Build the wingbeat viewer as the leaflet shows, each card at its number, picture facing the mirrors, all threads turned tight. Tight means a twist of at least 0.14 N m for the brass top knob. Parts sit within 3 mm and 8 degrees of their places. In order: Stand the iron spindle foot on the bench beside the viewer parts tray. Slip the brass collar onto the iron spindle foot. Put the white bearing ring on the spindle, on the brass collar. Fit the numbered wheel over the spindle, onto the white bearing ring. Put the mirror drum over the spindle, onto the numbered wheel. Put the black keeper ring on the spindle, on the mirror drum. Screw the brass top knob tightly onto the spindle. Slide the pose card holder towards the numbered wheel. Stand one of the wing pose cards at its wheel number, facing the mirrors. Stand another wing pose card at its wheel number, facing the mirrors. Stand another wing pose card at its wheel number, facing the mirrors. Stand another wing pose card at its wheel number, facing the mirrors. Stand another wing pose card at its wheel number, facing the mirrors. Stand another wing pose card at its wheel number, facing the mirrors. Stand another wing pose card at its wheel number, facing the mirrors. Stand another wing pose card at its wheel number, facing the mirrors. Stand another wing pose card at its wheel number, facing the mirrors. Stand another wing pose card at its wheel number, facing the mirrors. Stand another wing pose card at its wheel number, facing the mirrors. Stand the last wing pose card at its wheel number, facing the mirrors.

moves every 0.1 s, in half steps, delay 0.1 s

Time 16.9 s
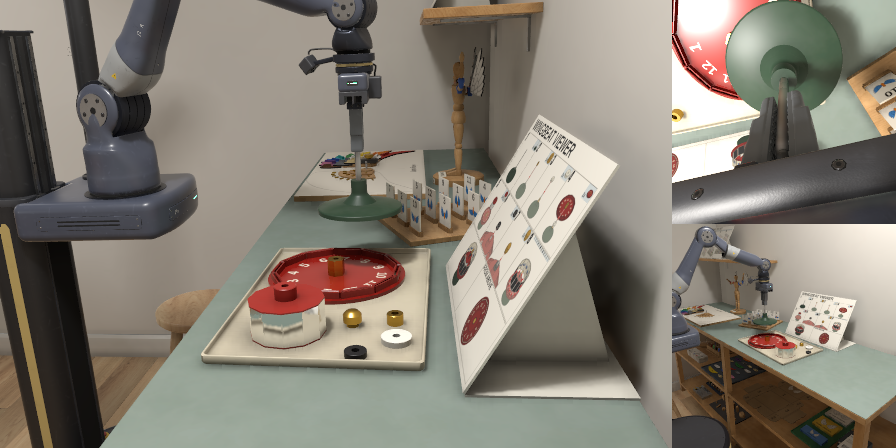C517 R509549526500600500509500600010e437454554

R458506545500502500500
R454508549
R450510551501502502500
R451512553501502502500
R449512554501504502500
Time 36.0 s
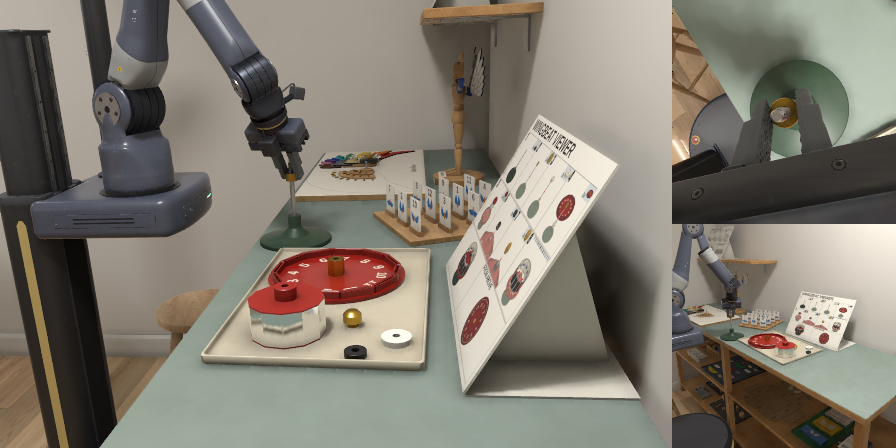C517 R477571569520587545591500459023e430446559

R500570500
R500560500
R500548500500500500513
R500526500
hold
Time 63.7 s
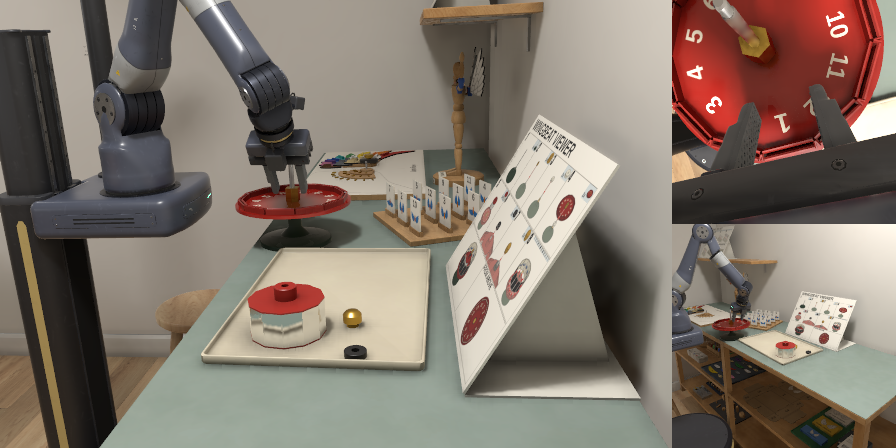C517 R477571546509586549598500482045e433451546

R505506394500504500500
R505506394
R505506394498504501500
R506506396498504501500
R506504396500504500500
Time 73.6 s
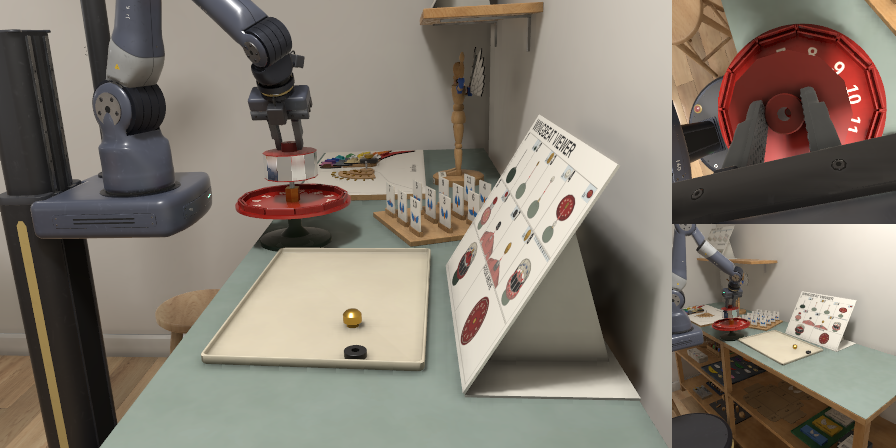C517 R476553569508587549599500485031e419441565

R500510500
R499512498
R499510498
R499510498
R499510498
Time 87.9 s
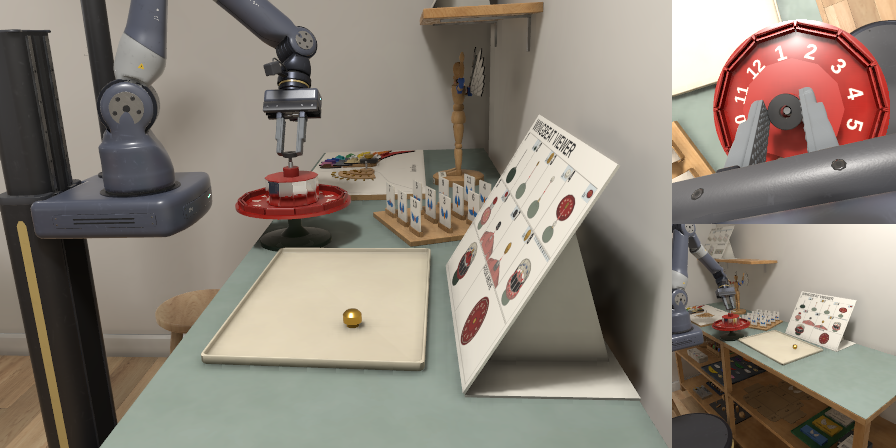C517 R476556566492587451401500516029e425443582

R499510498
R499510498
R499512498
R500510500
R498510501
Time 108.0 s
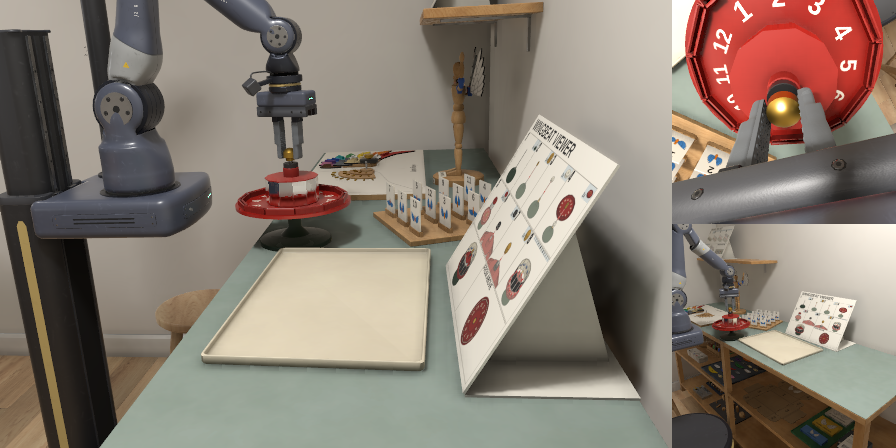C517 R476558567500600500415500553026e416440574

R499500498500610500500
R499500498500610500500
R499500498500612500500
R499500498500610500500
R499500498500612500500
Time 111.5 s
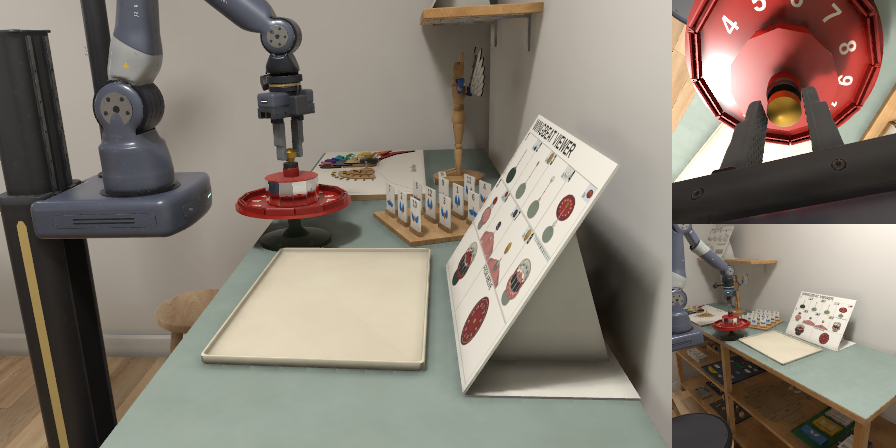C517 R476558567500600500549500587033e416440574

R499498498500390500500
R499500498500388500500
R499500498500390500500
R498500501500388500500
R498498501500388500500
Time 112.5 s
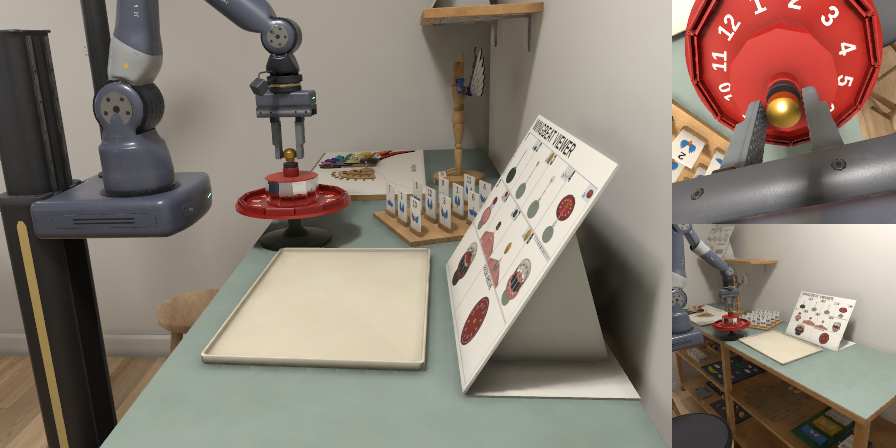C517 R476558567500600500401500511033e416440574

R499500498500388500500
R499500498500390500500
R500500500500388500500
R500498500500396500500
R499500498500432500500
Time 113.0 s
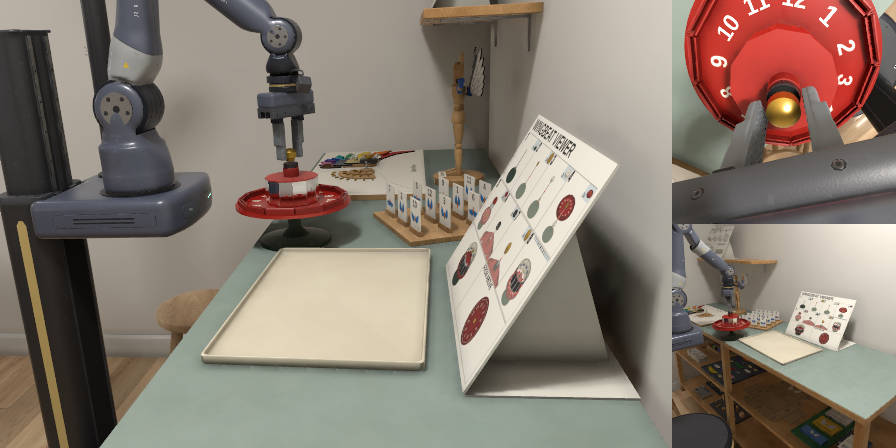C517 R476558567500600500440500420033e416440574

hold
hold
R498498501500500500467
hold
hold
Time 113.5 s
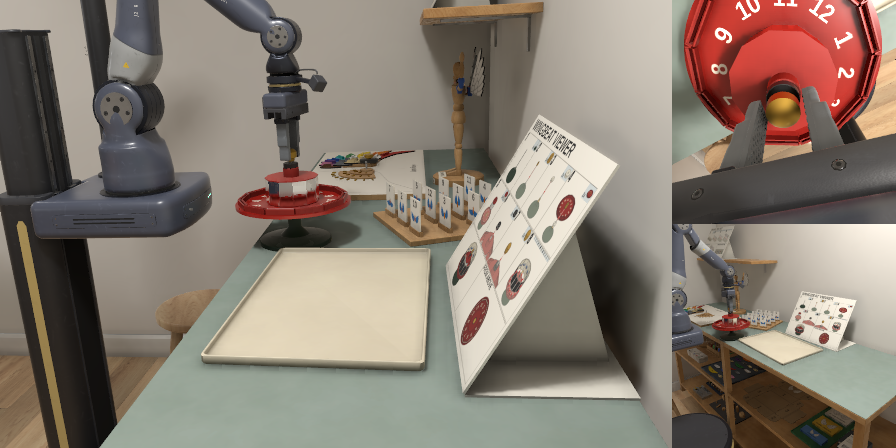C517 R476558567500600500466500406030e416440574

R499500498
hold
hold
R499500498500548500500
R499500498500594500500
R499500498500610500500
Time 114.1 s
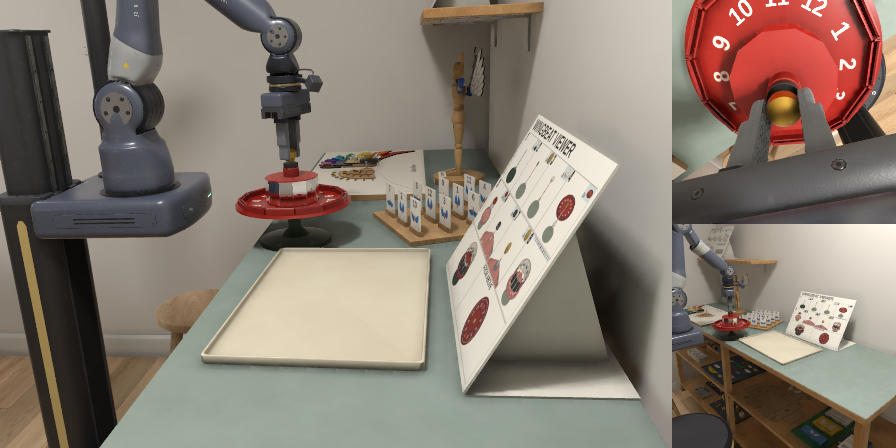C517 R476558567500600500437500422026e416440574

R499500498500610500500
R499500498500610500500
R499500498500612500500
R499500498500612500500
R499500498500612500500
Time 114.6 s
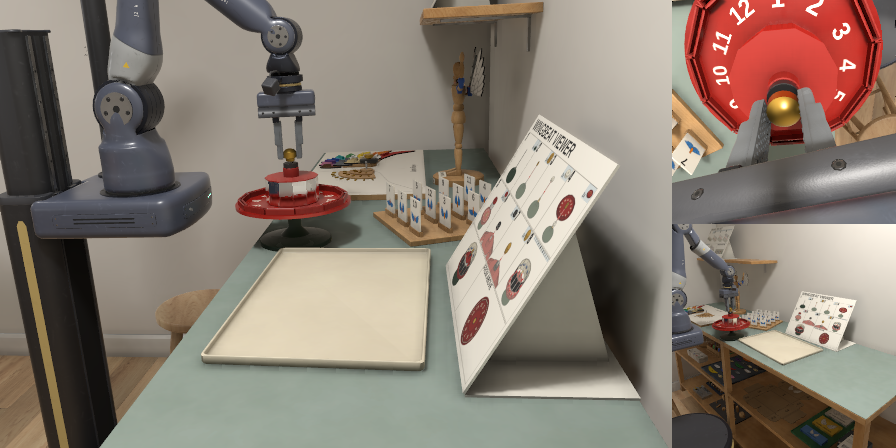C517 R476558567500600500400500505026e416440574

R499500498500610500500
R499500498499610498500
R499500498499610498500
R499498498500610500500
R499498498500612500500
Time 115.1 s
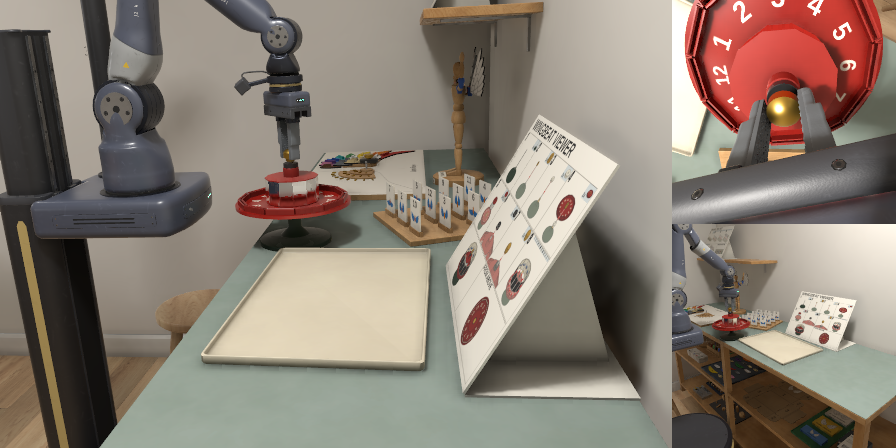C517 R476558567500600500463500593026e416440574

R499498498500612500500
R499498498500610500500
R499498498500610500500
R499498498500612500500
R499498498498614501500
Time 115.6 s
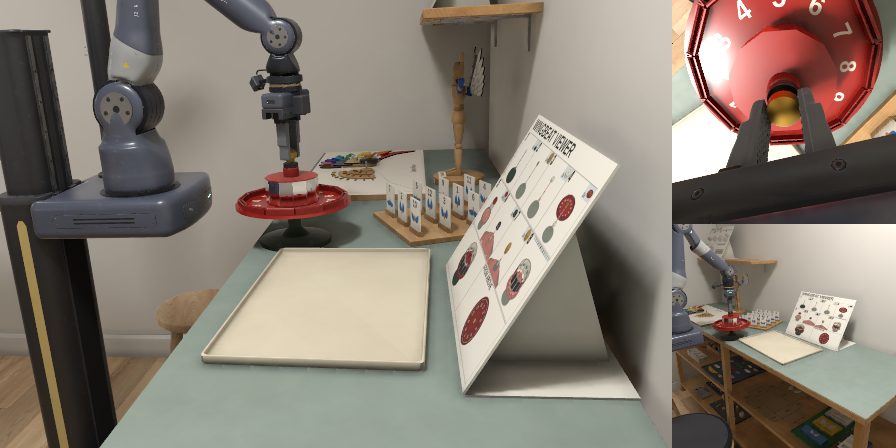C517 R476558567500600501561499579026e416440574

R499498498498612501500
R499498498500610500500
R499498498500612500500
R499498498500610500500
R499498498500610500500
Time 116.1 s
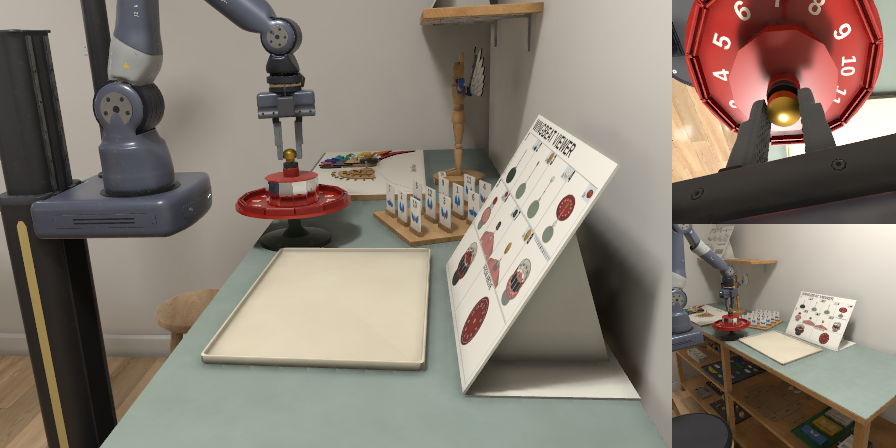C517 R476558567500600500599500487026e416440574

R499498498500612500500
R499498498500612500500
R499498498500610500500
R499498498500610500500
R499498498500604500510
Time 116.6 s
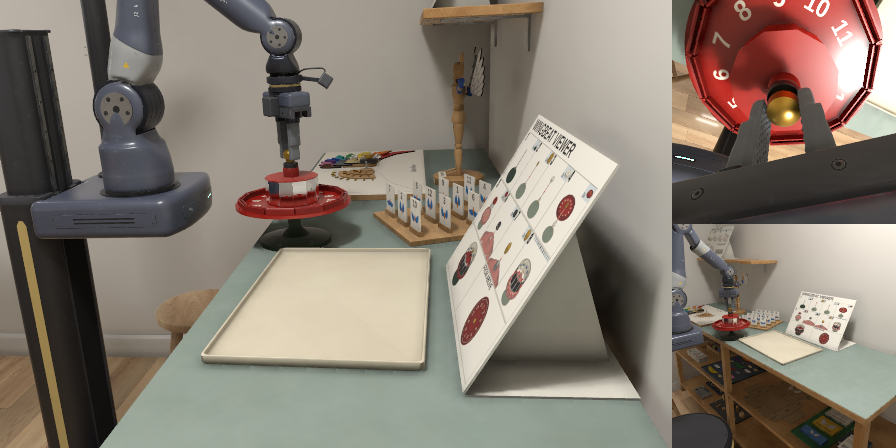C517 R476558567500600500548500412026e416440574

R499498498500566500507
hold
hold
R500500500500492500500
R500500500500454500500
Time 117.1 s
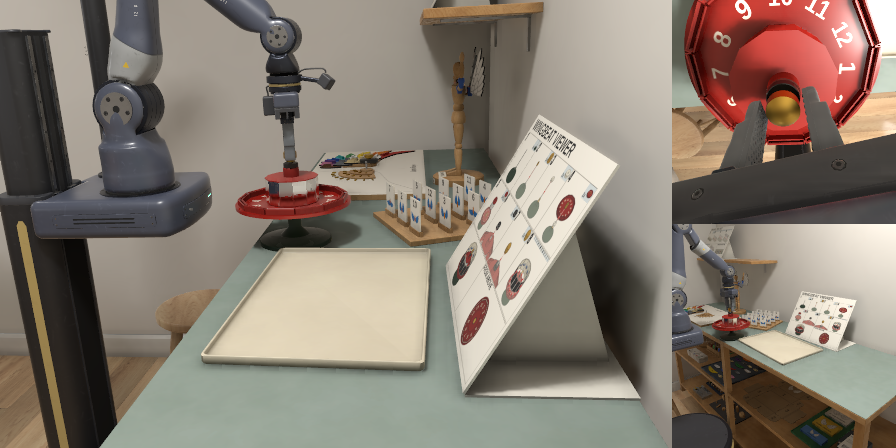C517 R476558567500600500511500401033e416440574

R497500499500412500500
R497498499500392500500
R499498498500388500500
R500500500500388500500
R500500500500390500500
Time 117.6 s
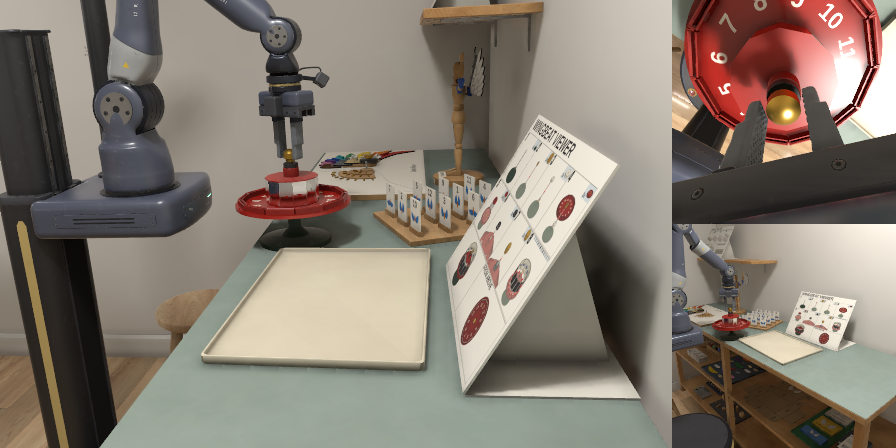C517 R476558567500600500582500443033e416440574

R500500500500388500500
R499500498500388500500
R499500498500390500500
R497498499500390500500
R497498499500388500500
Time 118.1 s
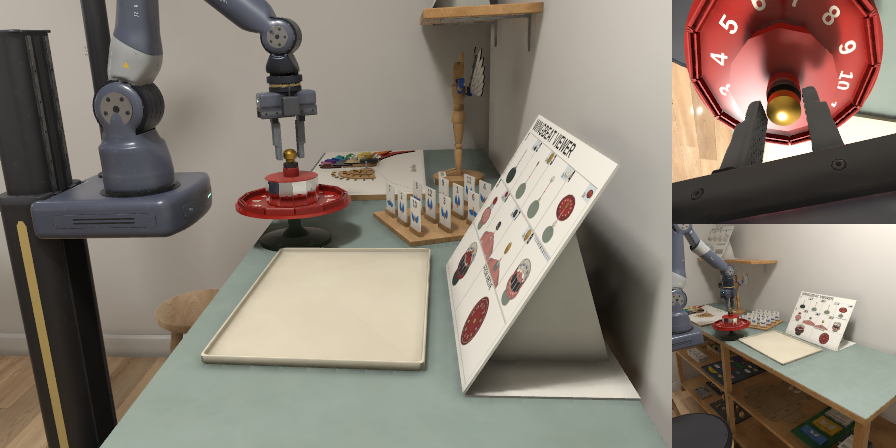C517 R476558567500600500591500542033e416440574

R500500500500388500500
R500500500500388500500
R500500500500386500500
R499498498500388500500
R499500498498390501500
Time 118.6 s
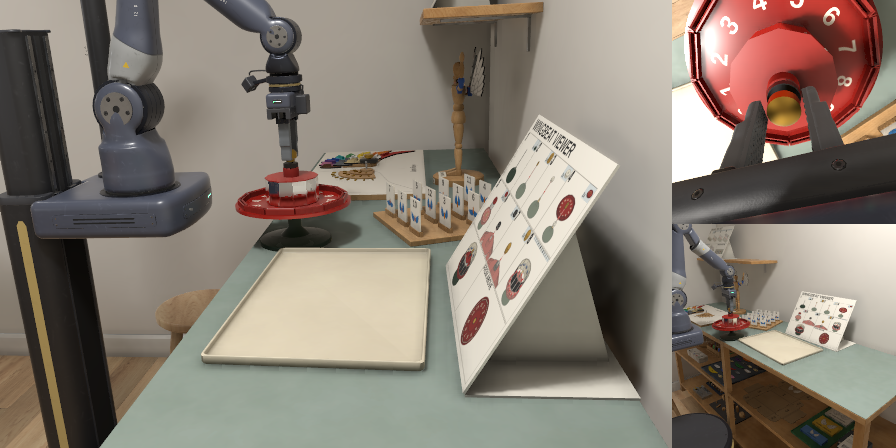C517 R476558567500600500498500600033e416440574

R499500498498390501500
R500500500500390500500
R500498500500390500500
R499498498500388500500
R499500498500388500500
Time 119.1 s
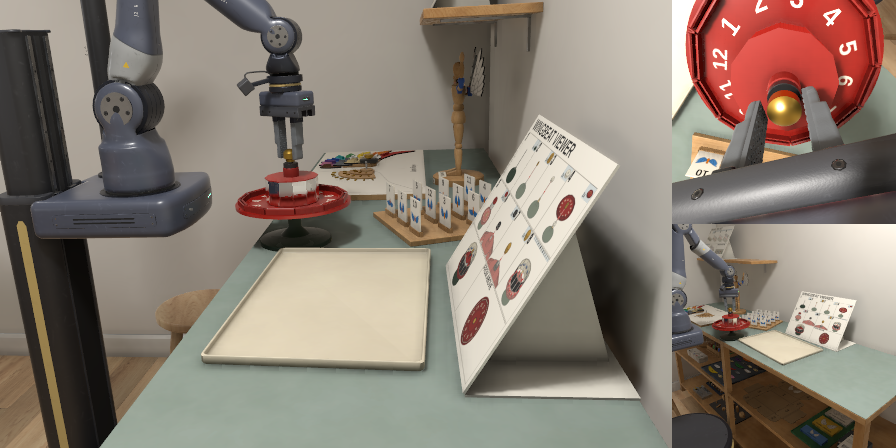C517 R476558567500600500419500558033e416440574

R499500498500390500500
R498500501500390500500
R498498501500388500500
R499498498500388500500
R499500498500388500500
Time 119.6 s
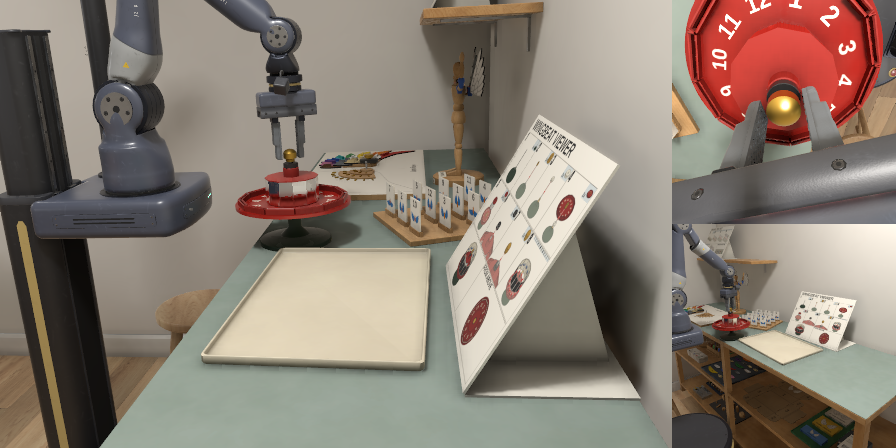C517 R476558567500600500409500459033e416440574

R499500498500390500500
R500500500500398500500
R500500500500436500500
R499500498500476500500
hold
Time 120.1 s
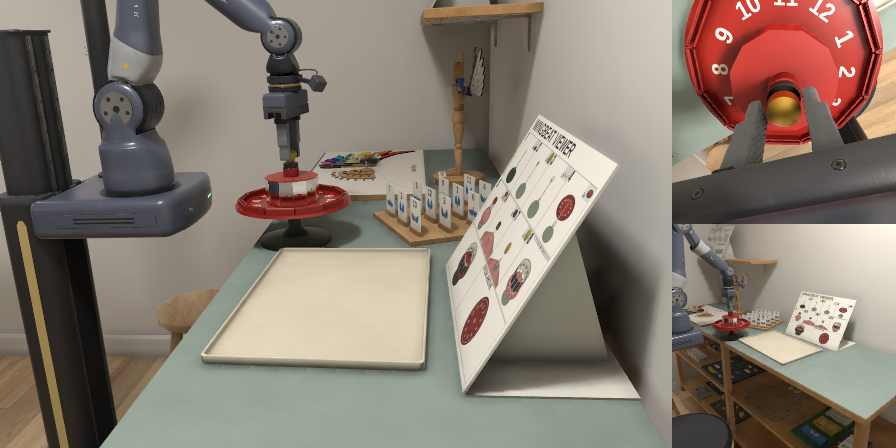C517 R476558567500600500467500406033e416440574

R499498498500500500467
hold
hold
R499500498
hold
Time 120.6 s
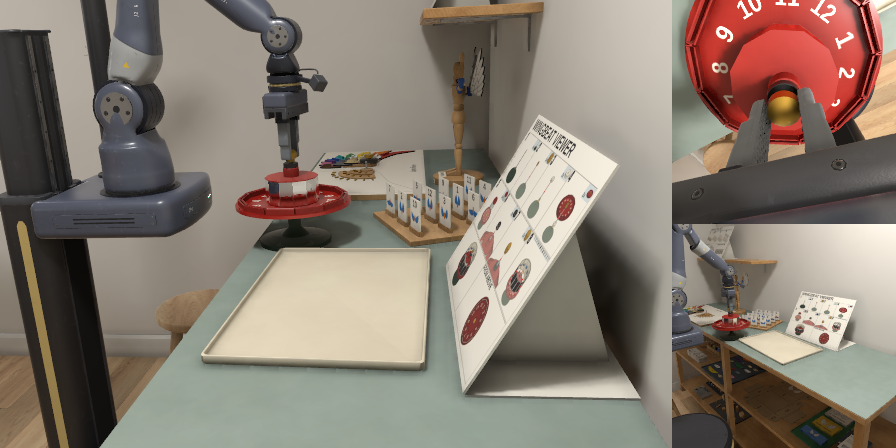C517 R476558567500600500467500406026e416440574

hold
R499500498500546500500
R499500498500594500500
R499500498500612500500
R499500498500612500500
R499500498500612500500
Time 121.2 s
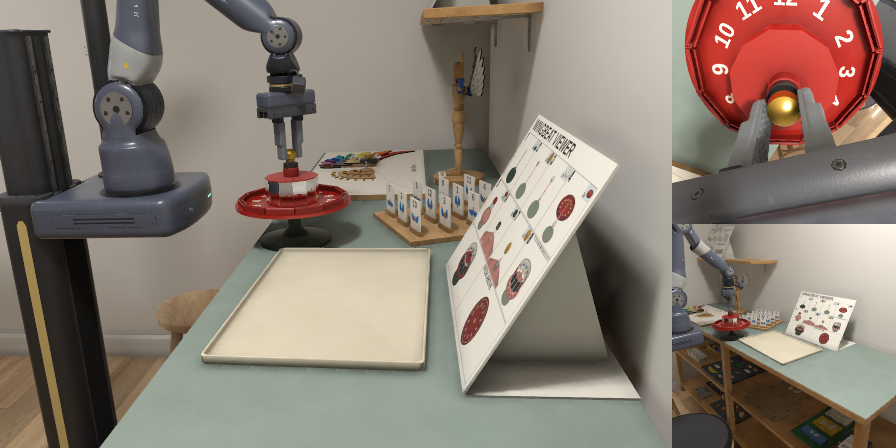C517 R476558567500600500411500454026e416440574

R499500498500610500500
R499500498500612500500
R499500498500610500500
R499500498500612500500
R499500498500612500500
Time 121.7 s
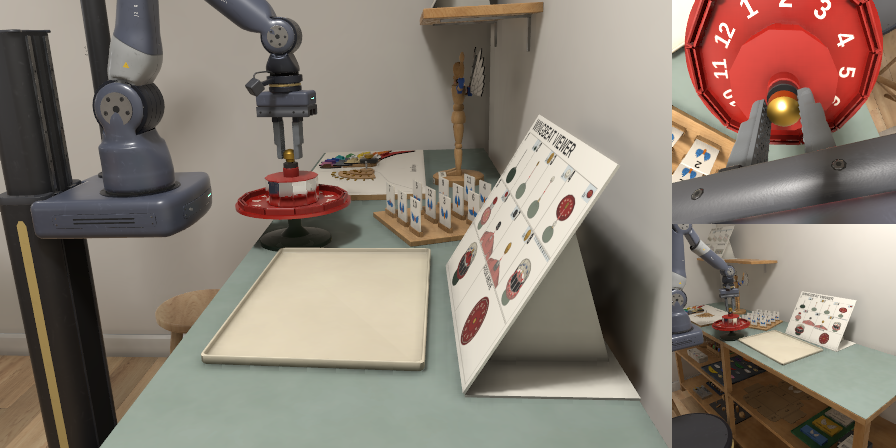C517 R476558567500600500415500553026e416440574

R499500498500612500500
R499500498500610500500
R499498498500614500500
R499498498500614500500
R499498498500612500500
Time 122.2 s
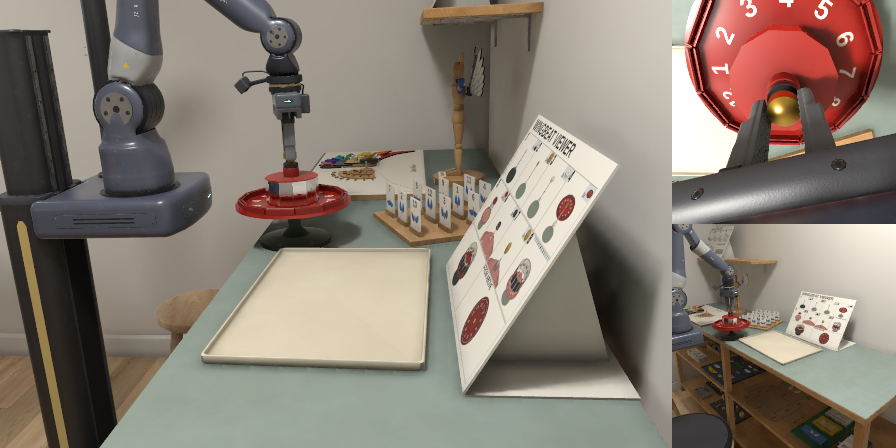C517 R476558567500600500504500600026e416440574

R499498498500610500500
R499498498500612500500
R499498498500612500500
R499498498500610500500
R499498498500612500500
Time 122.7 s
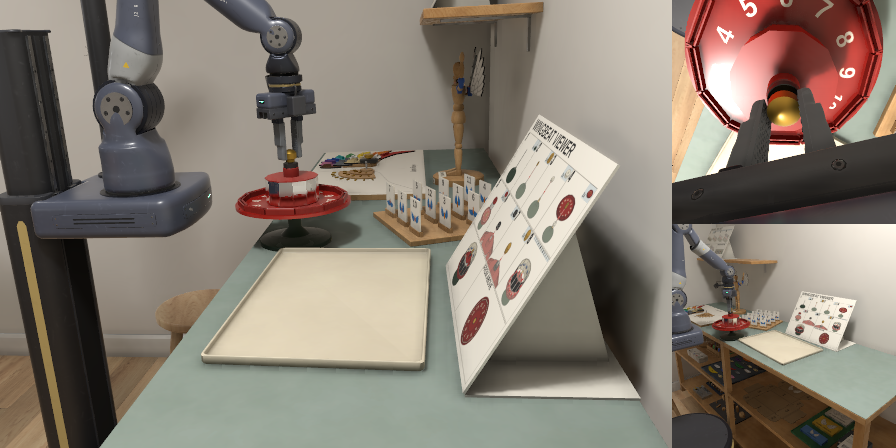C517 R476558567500600500583500556026e416440574

R499498498500612500500
R499498498500612500500
R499498498500612500500
R499498498500612500500
R499498498500612500500
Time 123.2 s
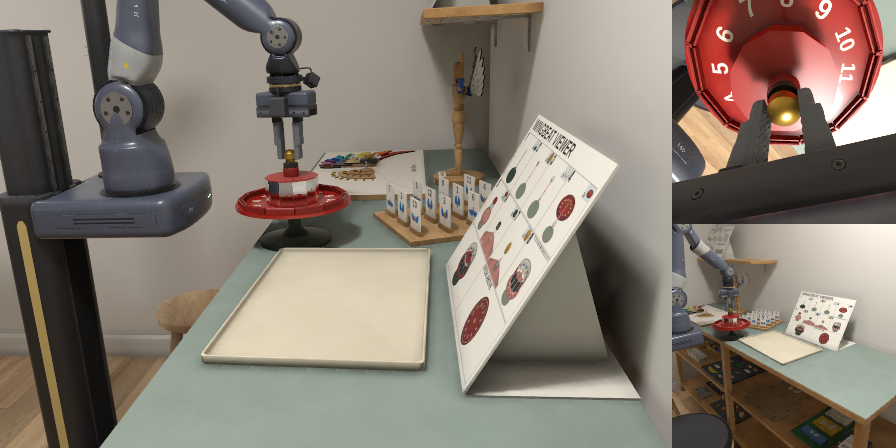C517 R476558567500600500585500448026e416440574

R499498498500612500500
R499498498500610500500
R499498498500604500510
R499498498500564500508
R499498498500524500500
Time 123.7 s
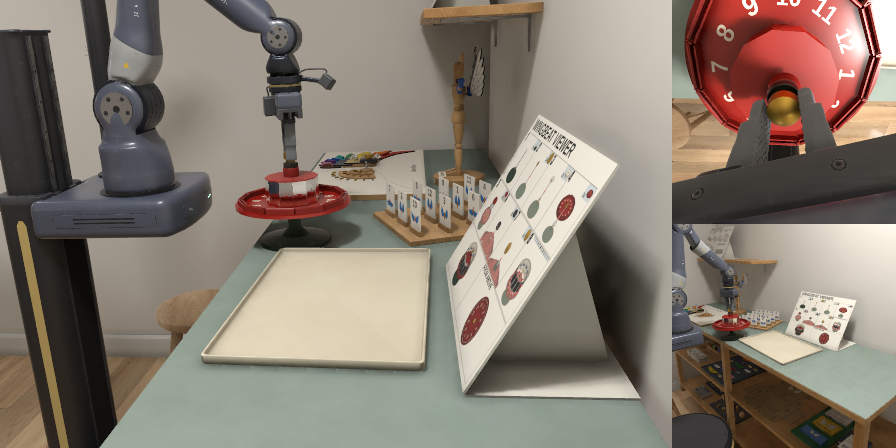C517 R476558567500600500514500401031e416440574

hold
R497500499500492500500
R497500499500458500500
R500498500500420500500
R500498500500402500500
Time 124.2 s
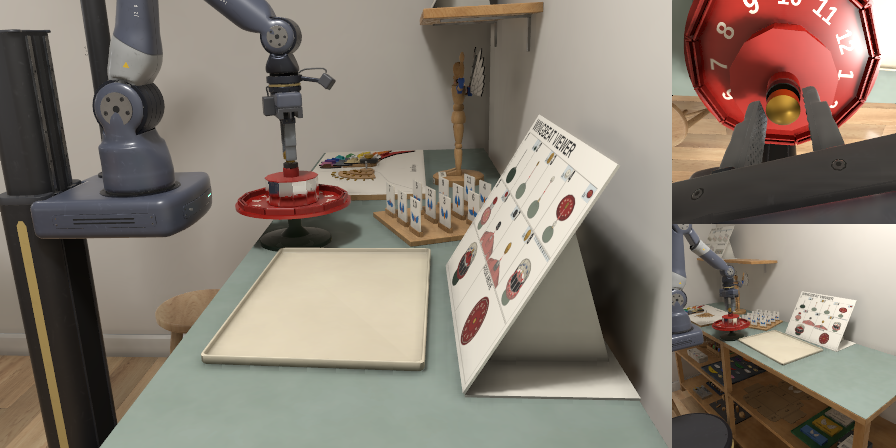C517 R476558567500600500531500405034e416440574

R499500498500398500500
R499500498500398500500
R500500500500398500500
R500500500500398500500
R497500499500398500500
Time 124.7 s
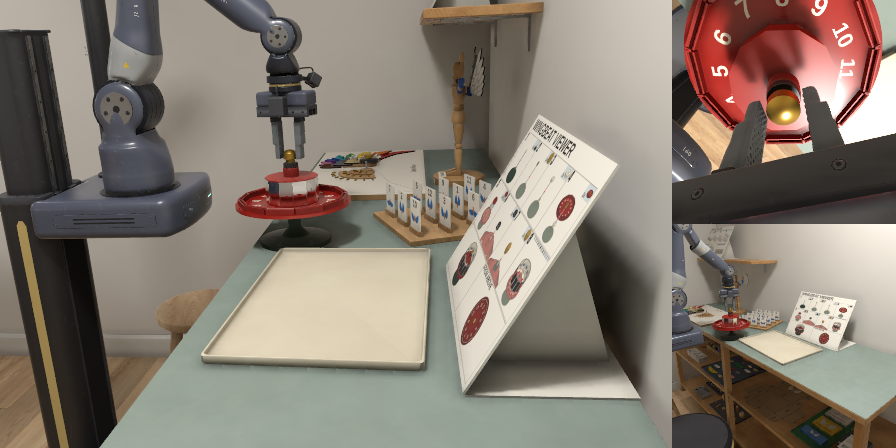C517 R476558567500600500598500480034e416440574

R497498499500398500500
R499498498500398500500
R500500500501400502500
R500500500501398502500
R500500500500398500500
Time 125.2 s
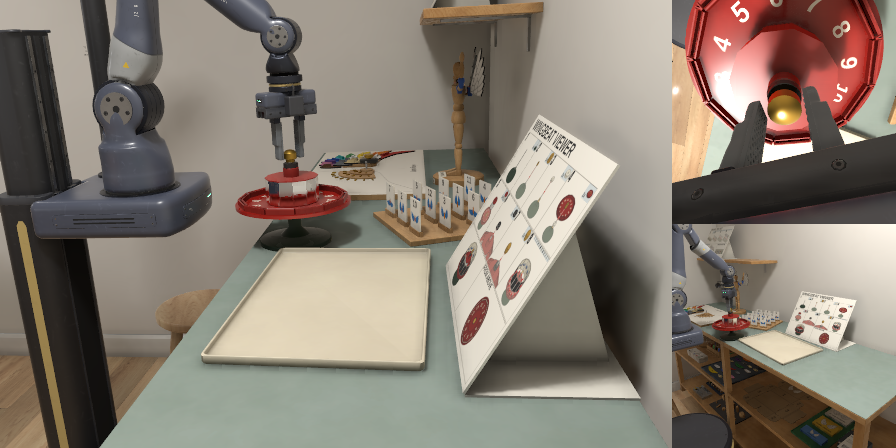C517 R476558567500600500573500568034e416440574

R499500498500398500500
R499498498500398500500
R499498498500398500500
R499500498500398500500
R500500500500398500500
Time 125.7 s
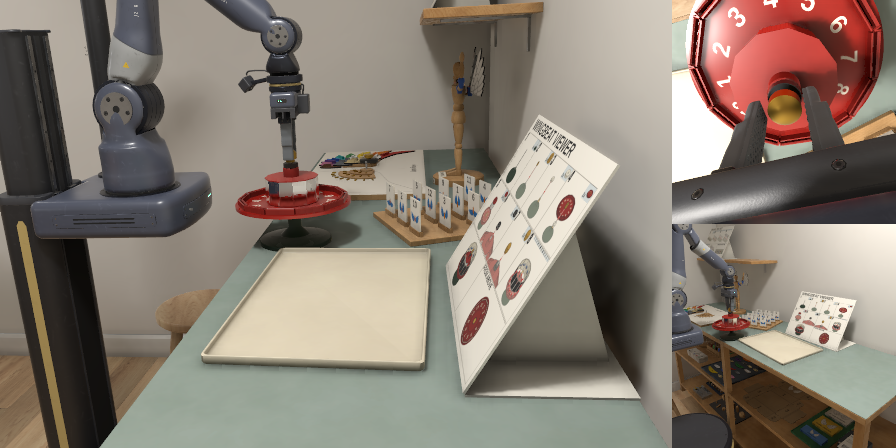C517 R476558567500600500487500599034e416440574

R500500500500396500500
R500498500500398500500
R497500499500398500500
R499500498500404500500
R499500498500440500500
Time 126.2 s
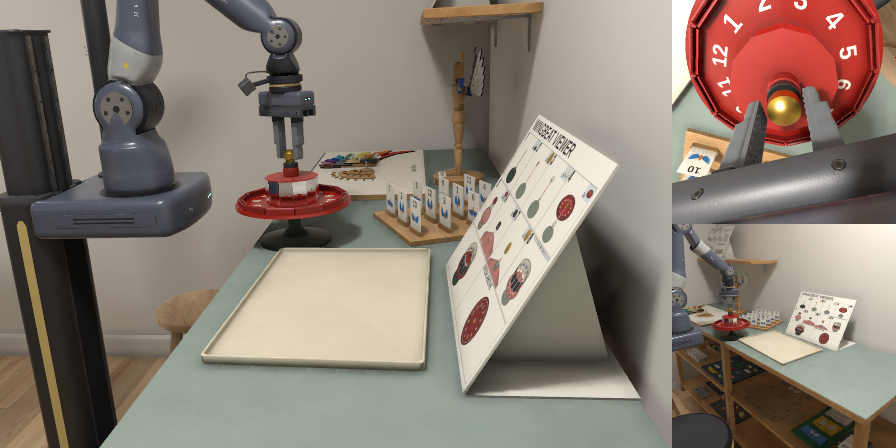C517 R476558567500600500416500555034e416440574

hold
hold
R500498500500500500466
hold
hold
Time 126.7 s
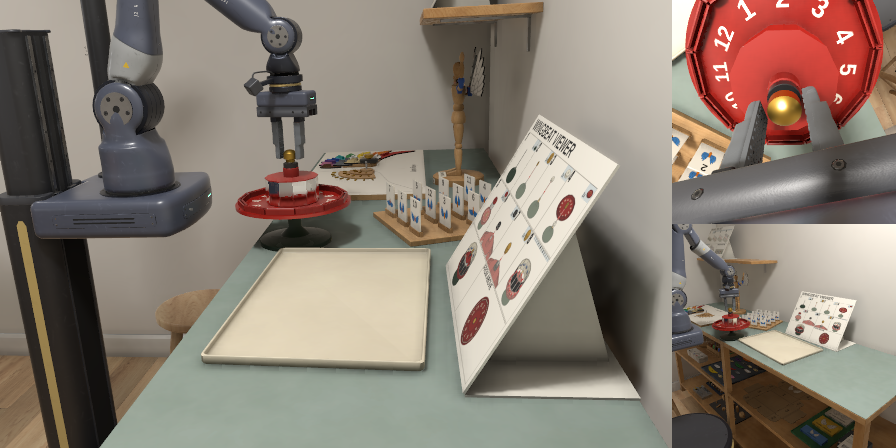C517 R476558567500600500408500539029e416440574

R499500498
hold
hold
R499500498500546500500
R499500498500594500500
R499500498500612500500
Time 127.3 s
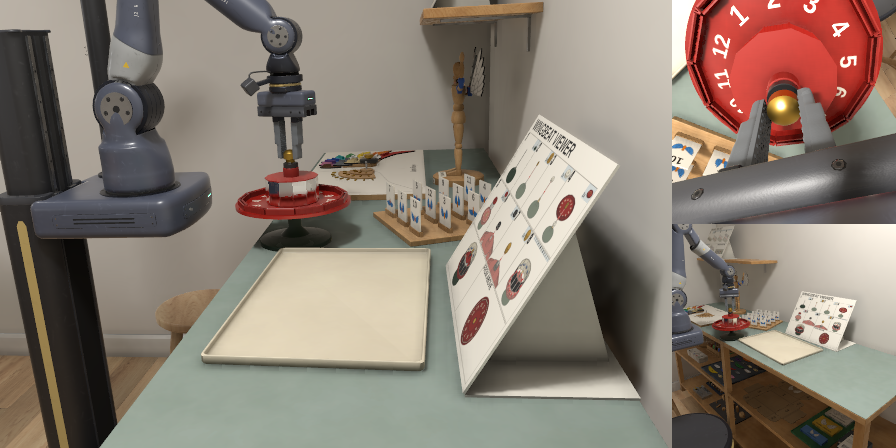C517 R476558567500600500426500567026e416440574

R499500498500612500500
R499500498500610500500
R499500498499610498500
R499500498499610498500
R499500498500612500500
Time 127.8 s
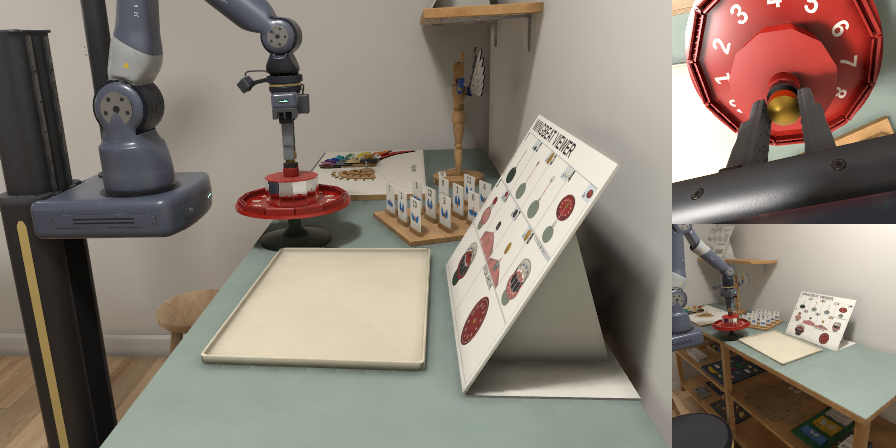C517 R476558567500600500521500598026e416440574

R499500498500610500500
R499500498500610500500
R499500498500592500500
R499498498500572500500
R499498498500564500500
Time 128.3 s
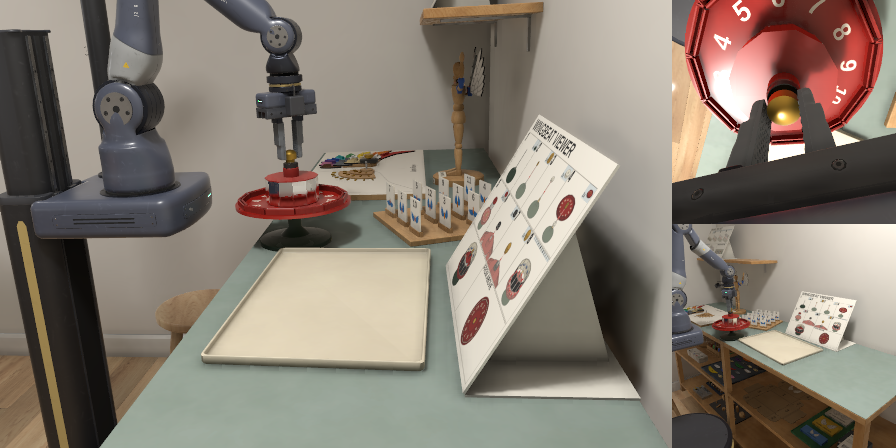C517 R476558567500600500589500546026e416440574

R499498498500564500500
R499498498500566500500
R499498498500564500500
R499498498500564500500
R499498498500566500500
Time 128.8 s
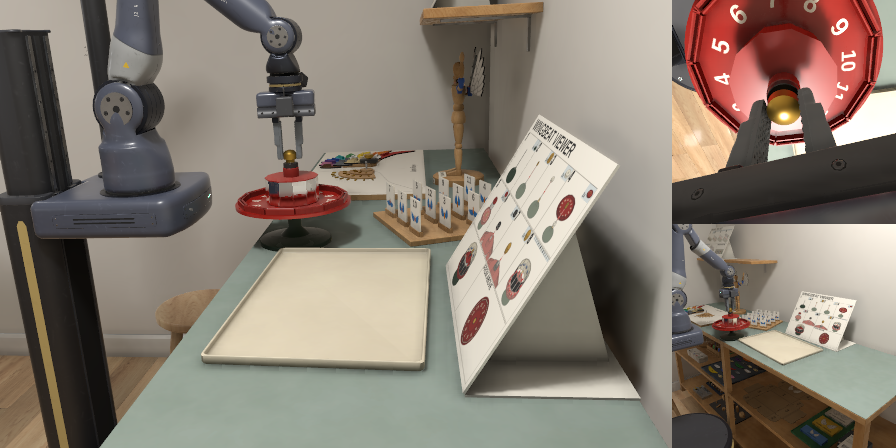C517 R476558567500600500600500494027e416440574

R499498498500566500500
R500500500500562500500
R500500500500540500500
R500500500500516500500
hold
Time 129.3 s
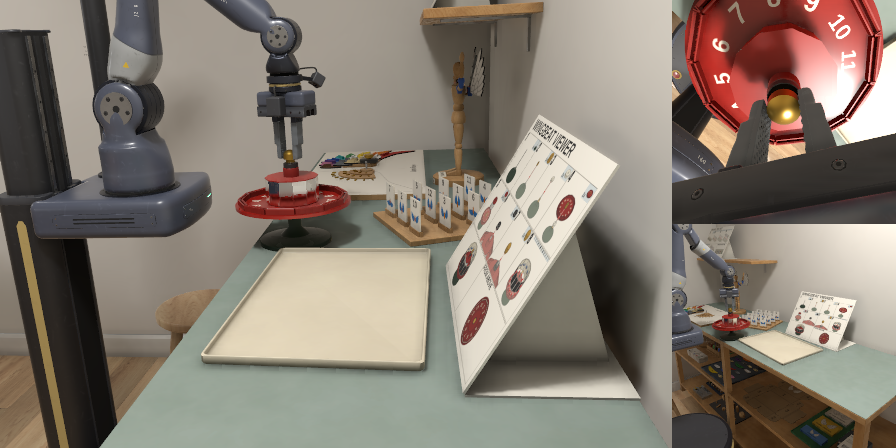C517 R476558567500600500586500449027e416440574

hold
R499500498500514500500
R499500498500526500500
R499500498500520500500
hold
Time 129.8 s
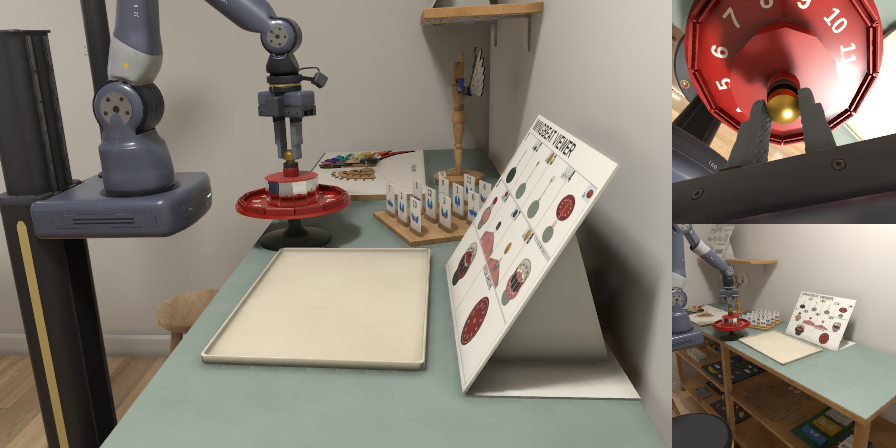C517 R476558567500600500580500440026e416440574

hold
R500500500500502500518
hold
hold
hold
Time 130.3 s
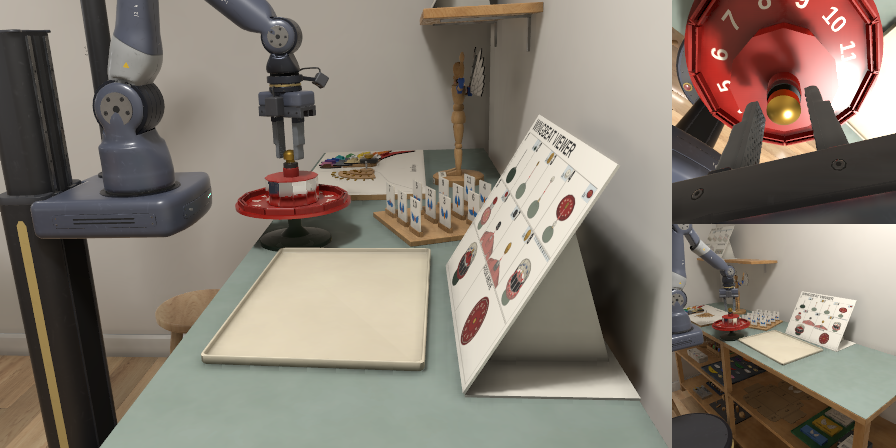C517 R476558567500600500579500439042e416440574

hold
hold
R499476498
R504452500500502500500
R525440504500508500500
R552444510500516500540
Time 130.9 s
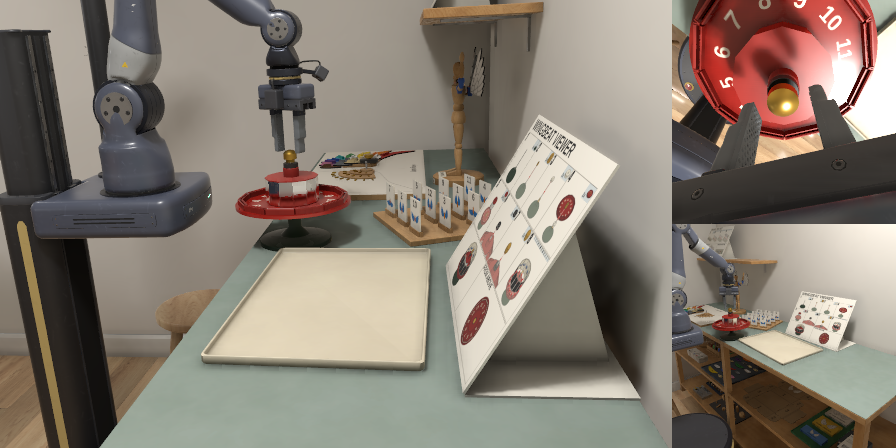C517 R477551567500600500578500438044e412439574

R575484515500522500540
R591526520500526500540
R598550519500528500540
R596552520500528500538
R596554520501530497500
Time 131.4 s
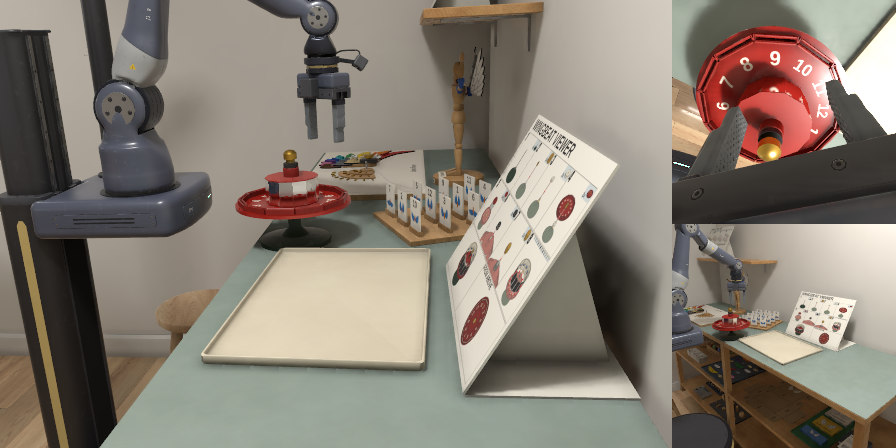C517 R500553572499600500562500422080e435446575

R593552519501528497500
R593552519499528498500
R593552519500528500500
R593552519502528499500
R587548515501526497500
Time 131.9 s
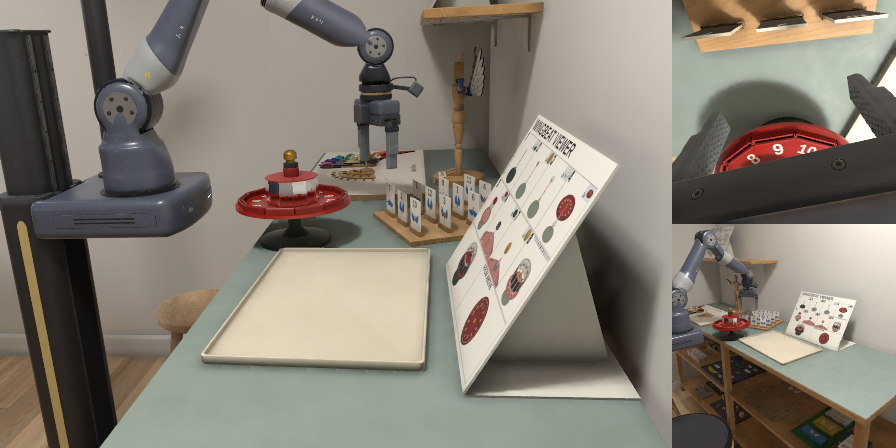C517 R523566577499600500542500409104e454459576

R567538513499520498500
R544524509499512498500
R523512503501506497500
hold
hold
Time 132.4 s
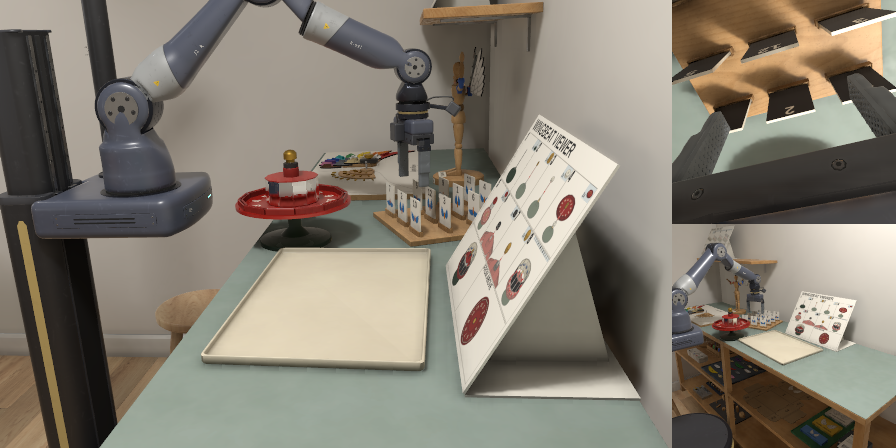C517 R539576580500600500527500404104e467472578

hold
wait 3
R497496499
hold
hold
hold
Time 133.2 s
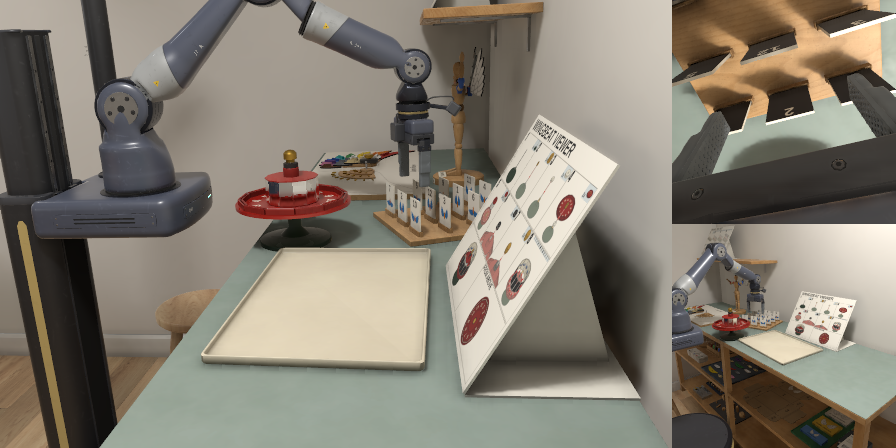C517 R539575580500600500527500404104e467472578

R494522501
R492548502
R492576502
R493588499
R495578498
R496554497
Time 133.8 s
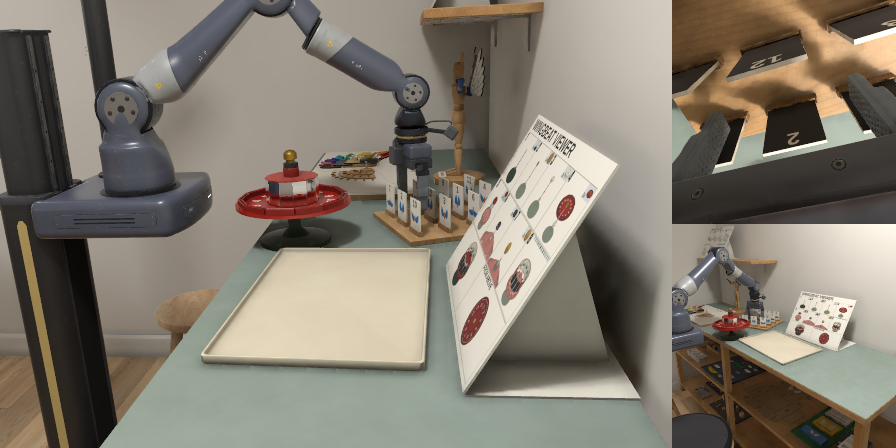C517 R538590581500600500527500404104e472479578

R492526498
R484508495
R475498493
R467498491
R462498489
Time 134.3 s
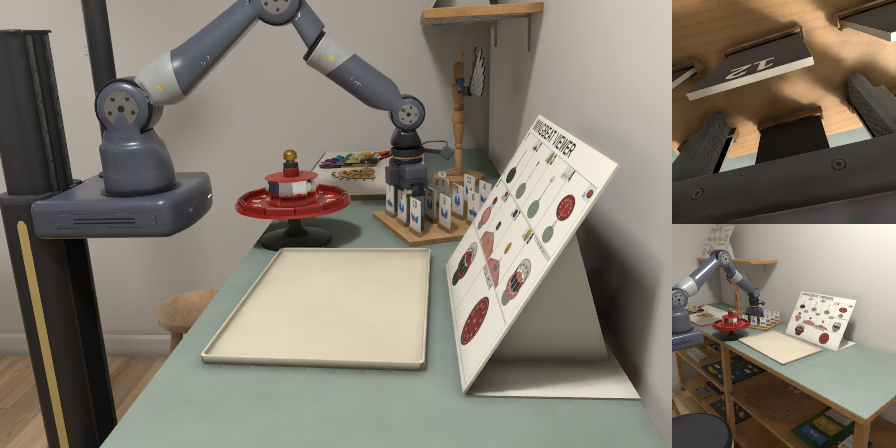C517 R535598580500600500527500404104e473481578

R462498489
R463498491
R466498492
R473498492
R480494493
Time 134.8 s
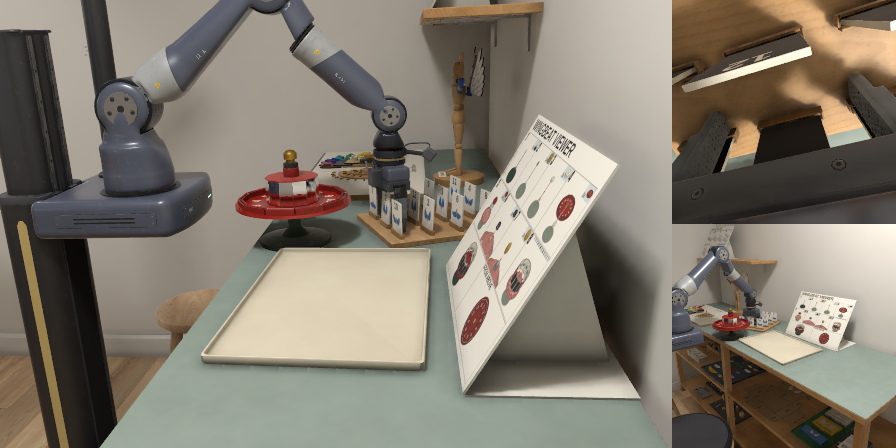C517 R526598578501600500527500404104e470476577

R494478497
R504460500
R508434502
R503422501
R500430500
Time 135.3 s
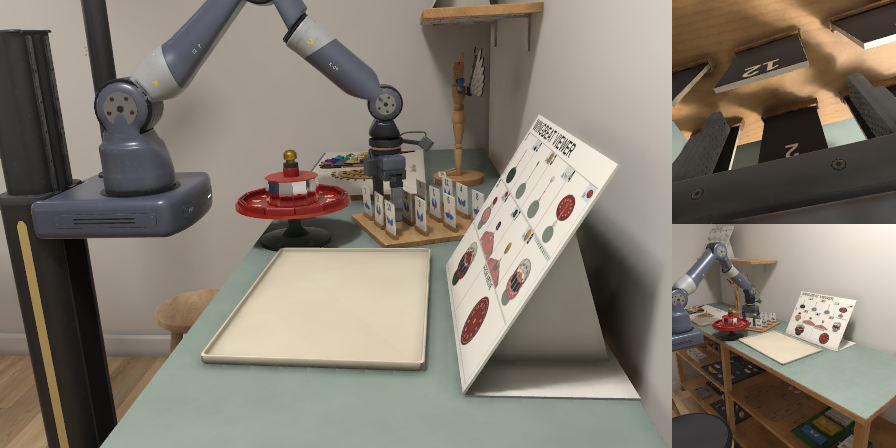C517 R525588577500600500527500404104e464468576

R497452499
R499474498
hold
hold
hold
